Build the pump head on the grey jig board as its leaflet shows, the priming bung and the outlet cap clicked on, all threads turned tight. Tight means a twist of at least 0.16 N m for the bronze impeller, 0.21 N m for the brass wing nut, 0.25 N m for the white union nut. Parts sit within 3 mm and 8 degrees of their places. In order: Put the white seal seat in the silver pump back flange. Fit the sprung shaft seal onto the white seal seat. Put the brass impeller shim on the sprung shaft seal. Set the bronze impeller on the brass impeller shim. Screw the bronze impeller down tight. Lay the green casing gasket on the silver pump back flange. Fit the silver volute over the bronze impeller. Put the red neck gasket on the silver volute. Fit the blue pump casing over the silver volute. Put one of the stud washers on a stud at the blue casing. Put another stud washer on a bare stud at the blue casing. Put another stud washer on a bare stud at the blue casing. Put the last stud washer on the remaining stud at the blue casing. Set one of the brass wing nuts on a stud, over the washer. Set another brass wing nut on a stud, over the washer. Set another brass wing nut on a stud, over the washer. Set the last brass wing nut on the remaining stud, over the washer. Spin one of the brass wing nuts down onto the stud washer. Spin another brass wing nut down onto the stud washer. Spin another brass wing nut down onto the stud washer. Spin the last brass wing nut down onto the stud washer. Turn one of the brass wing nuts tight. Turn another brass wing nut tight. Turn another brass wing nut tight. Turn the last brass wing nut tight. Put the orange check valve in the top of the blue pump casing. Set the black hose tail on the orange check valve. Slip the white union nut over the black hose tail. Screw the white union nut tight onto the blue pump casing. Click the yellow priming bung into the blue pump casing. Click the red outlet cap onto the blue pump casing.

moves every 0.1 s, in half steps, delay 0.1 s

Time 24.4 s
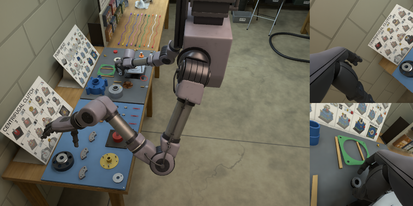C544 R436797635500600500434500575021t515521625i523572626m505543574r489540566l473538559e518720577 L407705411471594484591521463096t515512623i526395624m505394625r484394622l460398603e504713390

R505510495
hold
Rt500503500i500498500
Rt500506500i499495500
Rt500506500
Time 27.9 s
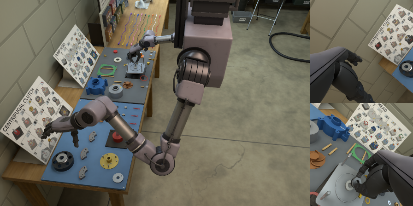C544 R463775640500600501401500513004t514533624i522560625m505545563r488543556l472540551e560704607 L407705411471594484591521463096t515512623i526395624m505394625r484394622l460398603e504713390

hold
R500500500498500500500
R496504499498500493500
R494506499497500489500
R494508499498500491500
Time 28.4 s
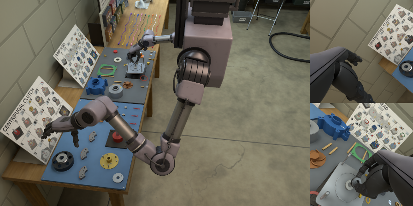C544 R463776640504600499401504513004t514533624i522559625m505545562r488543555l472540551e557705607 L407705411471594484591521463096t515512623i526395624m505394625r484394622l460398603e504713390

R498510500
R498510500
R500510500
R500510500
R500512500
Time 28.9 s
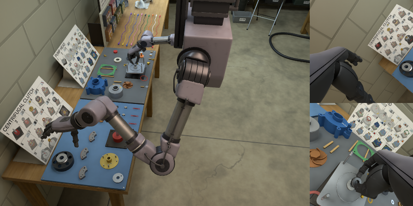C544 R463778640506600499401506513004t514533624i522559625m505545562r488543555l472540551e555707605 L407705411471594484591521463096t515512623i526395624m505394625r484394622l460398603e504713390

R500512500
R500498500
hold
hold
hold
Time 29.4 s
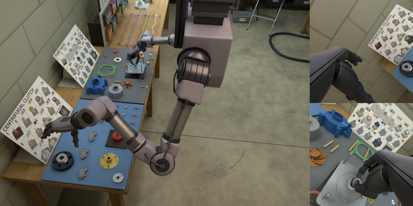C544 R463779640506600499401506513004t514532624i522559624m505545562r488543555l472540551e555708605 L407705411471594484591521463096t515512623i526395624m505394625r484394622l460398603e504713390

hold
hold
hold
R500496500
hold
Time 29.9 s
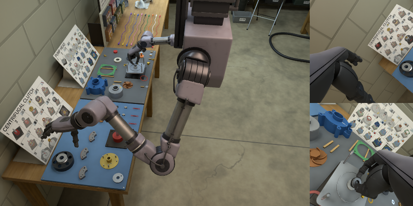C544 R463779640506600499401506513004t514533624i522559624m505545562r488543555l472540551e555708605 L407705411471594484591521463096t515512623i526395624m505394625r484394622l460398603e504713390

R500496500
hold
hold
hold
R498500500501500496500
R496502499502500490500
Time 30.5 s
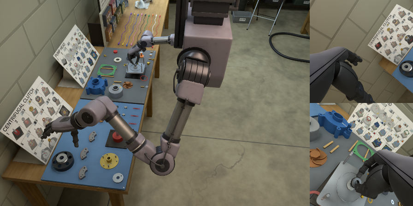C544 R463778640506600499401506513004t514533624i522559624m505545562r488543555l472540551e555707605 L407705411471594484591521463096t515512623i526395624m505394625r484394622l460398603e504713390

R496506499503500488500
R498508500
R500510498
R498510500
R498512500
